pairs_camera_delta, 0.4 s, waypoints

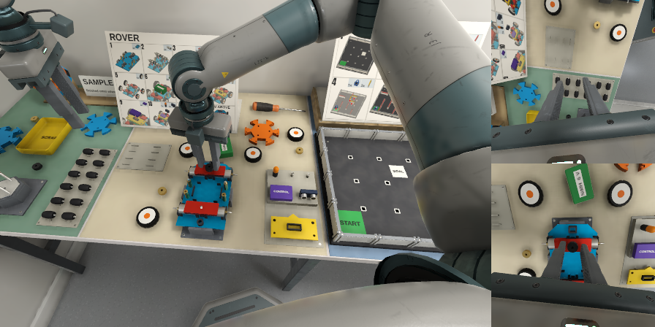R -98 0 617, 0 59 80, 97 19 -14, 32. L -389 -112 536, -1 59 80, 20 79 -58, 41. Base. Camera 587, 0 -60 -80

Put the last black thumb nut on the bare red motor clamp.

R: position x=+47 y=-37 z=-28 rotation rx=-0.1 ry=+0.0 rz=+0.0 | L: position x=-105 y=+65 z=+5 rotation rx=+0.1 ry=-32.0 rz=-43.4
